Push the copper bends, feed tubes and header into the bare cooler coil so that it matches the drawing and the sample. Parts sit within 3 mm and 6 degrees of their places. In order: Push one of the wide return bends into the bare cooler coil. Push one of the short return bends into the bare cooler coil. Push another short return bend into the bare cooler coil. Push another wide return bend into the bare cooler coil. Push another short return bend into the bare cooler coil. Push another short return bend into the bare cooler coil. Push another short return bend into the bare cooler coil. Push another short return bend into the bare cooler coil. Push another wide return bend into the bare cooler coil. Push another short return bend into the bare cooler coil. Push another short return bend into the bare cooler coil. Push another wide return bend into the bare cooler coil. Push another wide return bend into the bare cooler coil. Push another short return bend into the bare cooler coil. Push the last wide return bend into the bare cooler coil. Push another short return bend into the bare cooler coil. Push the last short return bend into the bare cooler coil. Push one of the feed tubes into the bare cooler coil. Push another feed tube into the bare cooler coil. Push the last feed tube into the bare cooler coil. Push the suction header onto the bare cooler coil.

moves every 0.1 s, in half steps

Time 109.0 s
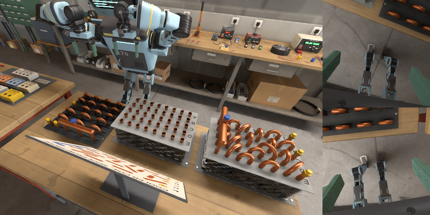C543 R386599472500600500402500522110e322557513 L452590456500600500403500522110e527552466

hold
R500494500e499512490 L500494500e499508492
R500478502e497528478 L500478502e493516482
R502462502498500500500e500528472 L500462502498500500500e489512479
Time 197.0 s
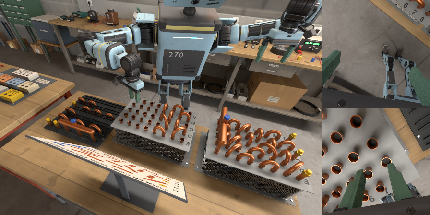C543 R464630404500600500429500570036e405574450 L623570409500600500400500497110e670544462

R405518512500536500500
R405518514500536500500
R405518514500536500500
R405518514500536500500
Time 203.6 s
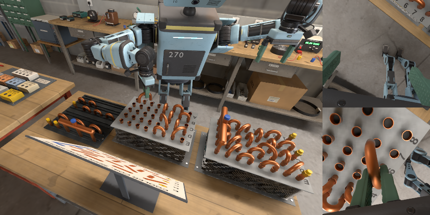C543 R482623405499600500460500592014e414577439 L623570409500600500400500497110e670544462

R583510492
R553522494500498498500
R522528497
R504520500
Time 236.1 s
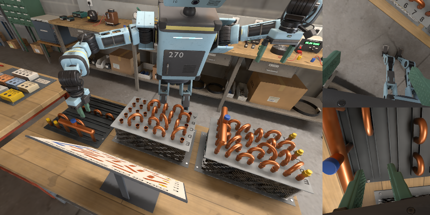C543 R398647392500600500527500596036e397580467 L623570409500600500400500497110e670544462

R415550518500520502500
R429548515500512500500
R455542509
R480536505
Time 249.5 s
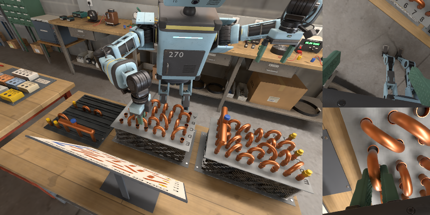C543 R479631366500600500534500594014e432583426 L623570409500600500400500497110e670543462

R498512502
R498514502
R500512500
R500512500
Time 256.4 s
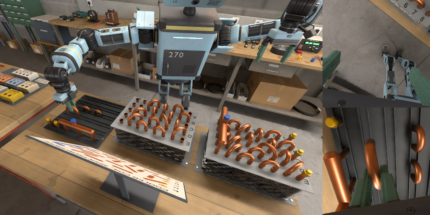C543 R378648403499600500523501597014e394577476 L623570409500600501400500497110e670544462

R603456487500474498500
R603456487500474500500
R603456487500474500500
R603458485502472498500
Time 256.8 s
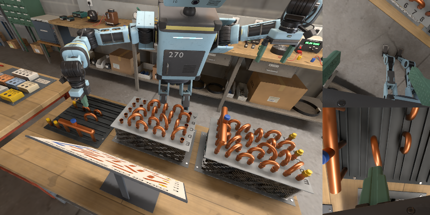C543 R403637399499600499501501600000e394576476 L623570409500600500400500497110e670544462

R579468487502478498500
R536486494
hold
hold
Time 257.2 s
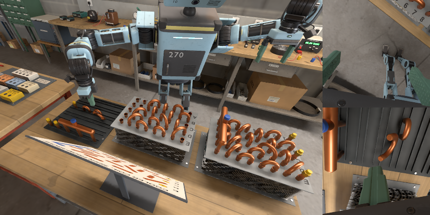C543 R411635398500600500494500600000e395577473 L623570409500600500400500497110e670544462

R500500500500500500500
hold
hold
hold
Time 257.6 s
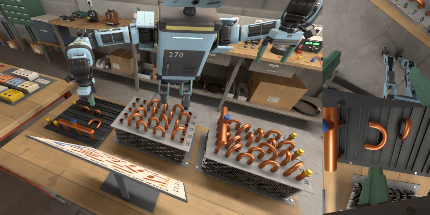C543 R411635398500600500494500600000e395577473 L623570409500600500400500497110e670544462

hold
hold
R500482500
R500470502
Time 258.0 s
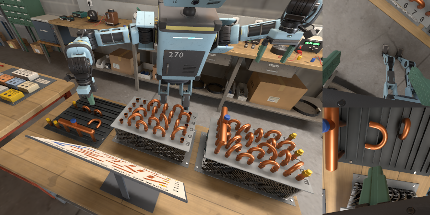C543 R411632398500600500494500600000e395577473 L623570409500600500400500497110e670544462

R496490504498494502500
R491520507496488506500
R489534507493480510500
R492532503491472513540
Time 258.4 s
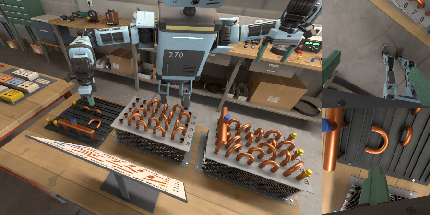C543 R409636399495600496482503598000e394576475 L623570409500600500400500497110e670544462

R492528501491470515540
R492526501489470515540
R494526502489470515540
R494526502491470515540
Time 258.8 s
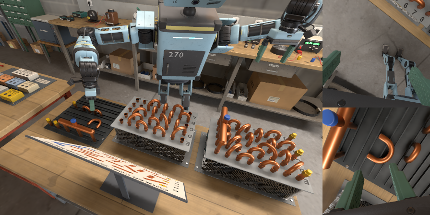C543 R408642400485598486460507591049e393576479 L623570409500600500400500497110e670544462

R494526502491470513540
R494526500489468513539
R494526502489470515500
R494526502489470515500
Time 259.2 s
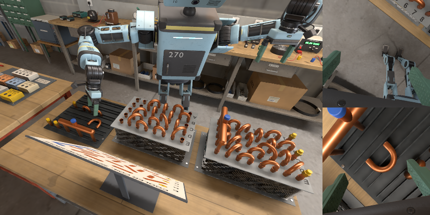C543 R406647400479594475439507579095e393575482 L623570409500600500400500497110e670544462

R494526500491470513500
R494526500491470513500
R496526502489470515500
R496524502489470515500
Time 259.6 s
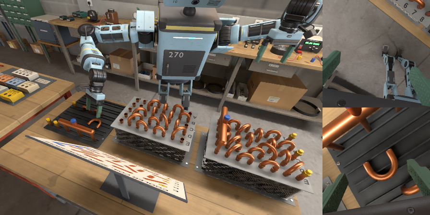C543 R405653400476590463422505562095e392574485 L623570409500600500400500497110e670544462

R494524502489470515500
R496526500489470513500
R496536502491474511500
R496544502493478510500
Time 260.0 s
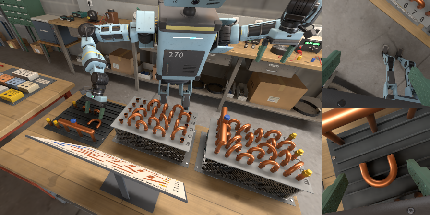C543 R404660400477584452410500544095e392574487 L623570409500600500400500497110e670544462

R498544504498488506500
R500534502
R500520500
hold
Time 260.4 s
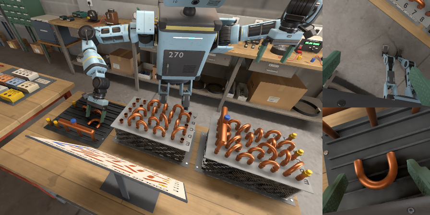C543 R404666400477584450409499541095e392577486 L623570409500600500400500497110e670544462

hold
hold
R498508494498498500500
R497518488
R495524486498498502500
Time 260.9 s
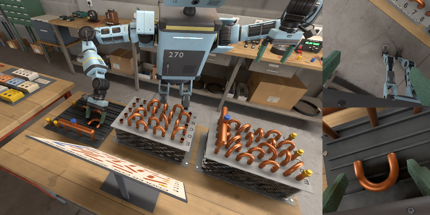C543 R404668399477583450408499540095e392578485 L623570409500600500400500497110e670544462

R495522486498498502500
R495520486
R495516488
R498510494
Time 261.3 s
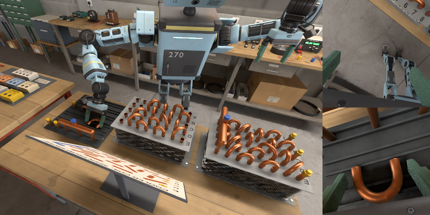C543 R403672396477583449408499539095e393581482 L623570409500600500400500497110e670544462

hold
hold
R500500500500500500460
R500500500500500500460
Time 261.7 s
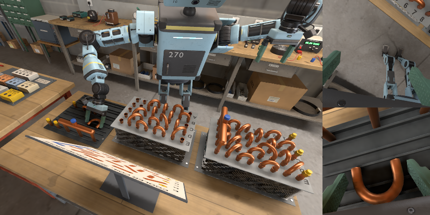C543 R403673396477583449408499539091e393582481 L623570409500600500400500497110e670544462

R500500500500500500460
R500500500500500500460
R500500500500500500490
R500500500500500500490
R500500500500500500490
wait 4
R502486506
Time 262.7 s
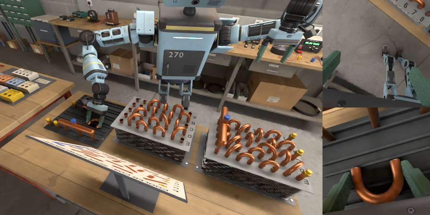C543 R403673396477583449408499539078e393582481 L623570409500600500400500497110e670544462

R503472510
R507462517
R511462519
R513460509500500498500
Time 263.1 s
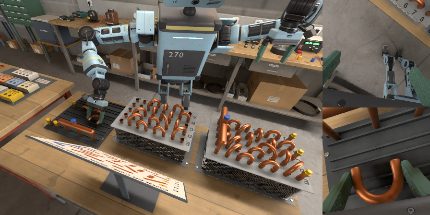C543 R404666399477583448408499539078e392577486 L623570409500600500400500497110e670544462

R516460497502502496500
R523466492505510486500
R527476490509516479500
R529482492512518473500
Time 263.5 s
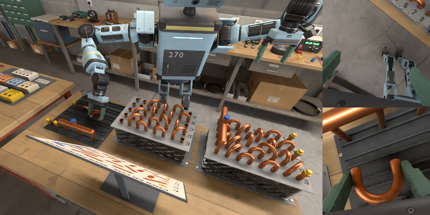C543 R409658398482586453411506545078e392575486 L623570409500600500400500497110e670544462

R524488494514520471500
R522488493512522473500
R522488493512522473500
R522488493512520473500
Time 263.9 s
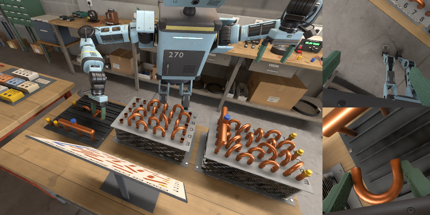C543 R414656397494593463422519560078e392576483 L623570409500600500400500497110e670544462

R522488495514520473500
R522488495512520473500
R522486493512522471500
R522486493512522471500
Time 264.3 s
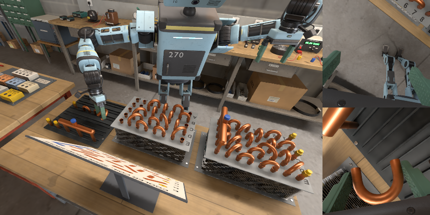C543 R419653395509596472438527574078e393577481 L623570409500600500400500497110e670544462

R522486493512520473500
R522488493512520473500
R522486493512520473500
R523484492512520473500e503498486
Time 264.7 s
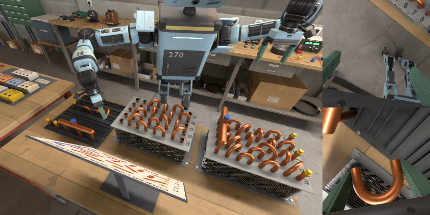C543 R424650394525594478457531585078e394579478 L623570409500600500400500497110e670544462

R523484492514522471500
R523484492512522471500
R522486493512520473500
R522484493512520473500
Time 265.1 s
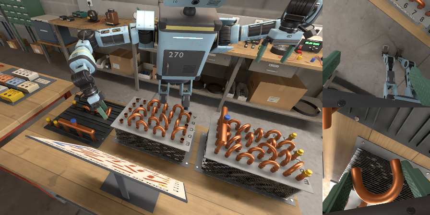C543 R429647392541589481478530593078e394579476 L623570409500600500400500497110e670544462

R523484492512520473500
R523484492512522473500
R523484492512522471500
R523484492512520471500
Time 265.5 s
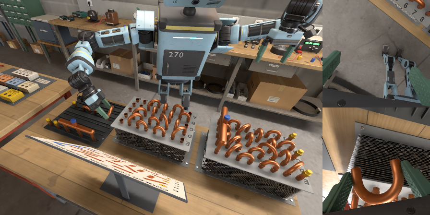C543 R434643390556581481499524597078e395580475 L623570409500600500400500497110e670544462

R521482489512520473500
R521482489512520473500
R521482489512522473500
R523482490512522473500
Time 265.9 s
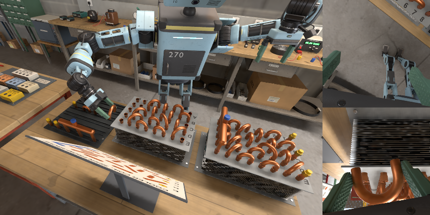C543 R438639388568570478519513597078e395581474 L623570409500600500400500497110e670544462

R525480490512520473500
R533478484510516477500
R539480481507514480500
R531500486505508488500
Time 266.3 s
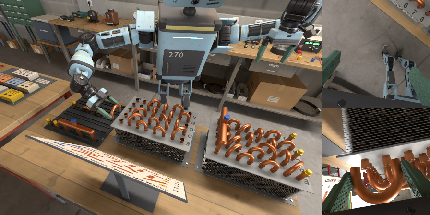C543 R445635385576559473533501595078e395582473 L623570409500600500400500497110e670544462

R513520493
R502518498
R500508500
hold
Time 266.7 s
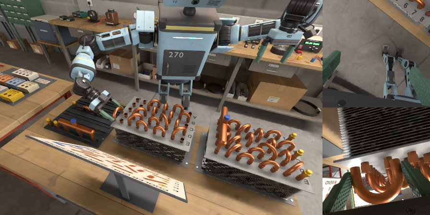C543 R447638384577557472534500594078e396584472 L623570409500600500400500497110e670544462

hold
R504506498498494498500
R506512496496488498500
R504514496496490498500
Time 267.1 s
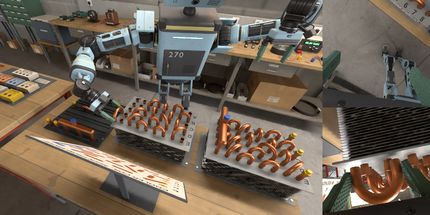C543 R448639384579556475530501596078e397586470 L623570409500600500400500497110e670544462

R502510498
R500510500
R500508500
hold
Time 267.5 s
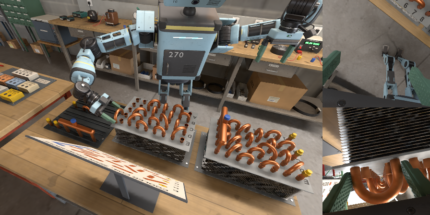C543 R448641383580555476528501596078e398587469 L623570409500600500400500497110e670544462

R500508500
hold
hold
R500508500500500504518
hold
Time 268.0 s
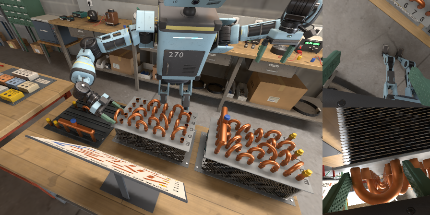C543 R448642383580556476528501596089e398587469 L623570409500600501400500497110e670544462

R500506500
hold
R500490500
R500474500
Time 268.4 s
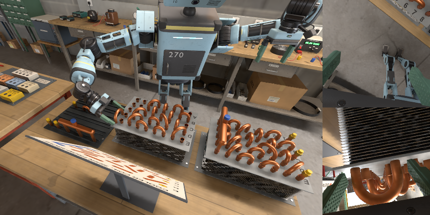C543 R448640383579556476528501596096e398587469 L623570409500600500400500497110e670544462

R500458500
R500450502
R502456502498494504500
R504472504495484510500
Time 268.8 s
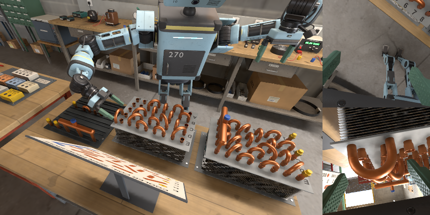C543 R448632383579557477526502596096e396583470 L623570409500600500400500497110e670544462

R504486504493476516500
R504492504491474519500
R504496504489472519500e508494476
R502496506489470519500
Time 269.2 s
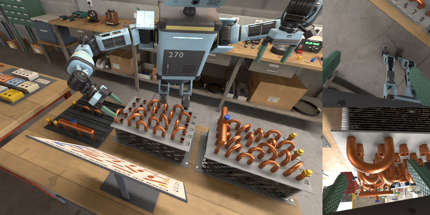C543 R449629385573567489504512599096e398583466 L623570409500600500400500497110e670544462

R502494504491472519500
R502496504491472521500
R500496504491472521500
R500496504491470519500
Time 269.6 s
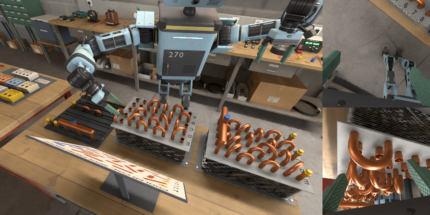C543 R449628386563577499480518596096e400582462 L623570409500600500400500497110e670544462

R500496504491470519500
R502496504489472521500
R502496504491472521500
R500494504491472519500
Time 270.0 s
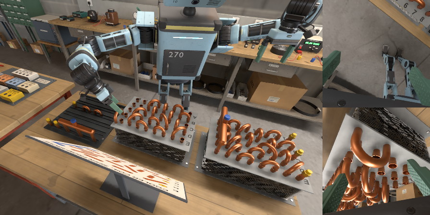C543 R449627386550586505457520588096e401581458 L623570409500600500400500497110e670544462

R498496502491472519500
R498496502491472519500
R500496502491472519500
R500494502489472521500
